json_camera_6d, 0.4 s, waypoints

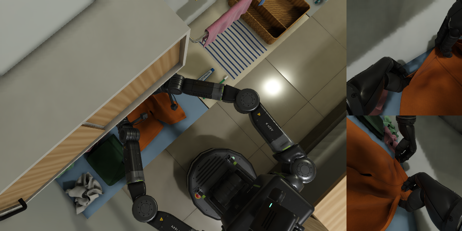R -139 -128 1156, -30 -14 95, -94 19 -27, 29, tips 15 24 124, 21 69 125, 4 68 125, -12 67 122, -29 74 110. L -267 -30 1149, -11 -15 98, 65 73 19, 3, tips 19 -40 123, 21 -59 126, 3 -56 125, -14 -61 123, -30 -63 111. Base. Camera 1179, 0 -12 -99
{"right": {"position": [-0.139, -0.128, 1.156], "rotation": [0.142, 0.972, 0.185, -0.944, 0.189, -0.270], "gripper": 0.029, "thumb": [0.015, 0.024, 0.124], "index": [0.021, 0.069, 0.125], "middle": [0.004, 0.068, 0.125], "ring": [-0.012, 0.067, 0.122], "little": [-0.029, 0.074, 0.110]}, "left": {"position": [-0.267, -0.030, 1.149], "rotation": [0.747, -0.664, -0.018, 0.655, 0.732, 0.189], "gripper": 0.003, "thumb": [0.019, -0.040, 0.123], "index": [0.021, -0.059, 0.126], "middle": [0.003, -0.056, 0.125], "ring": [-0.014, -0.061, 0.123], "little": [-0.030, -0.063, 0.111]}, "base": [0.000, 0.000, 0.000]}

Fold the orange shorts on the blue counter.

{"right": {"position": [-0.140, -0.128, 1.155], "rotation": [0.137, 0.973, 0.184, -0.945, 0.185, -0.271], "gripper": 0.050, "thumb": [0.016, 0.014, 0.125], "index": [0.021, 0.079, 0.125], "middle": [0.004, 0.080, 0.125], "ring": [-0.013, 0.090, 0.119], "little": [-0.027, 0.083, 0.110]}, "left": {"position": [-0.268, -0.030, 1.149], "rotation": [0.748, -0.663, -0.018, 0.654, 0.732, 0.189], "gripper": 0.038, "thumb": [0.013, -0.017, 0.124], "index": [0.021, -0.069, 0.125], "middle": [0.004, -0.070, 0.125], "ring": [-0.013, -0.070, 0.122], "little": [-0.028, -0.072, 0.109]}, "base": [0.000, 0.000, 0.000]}
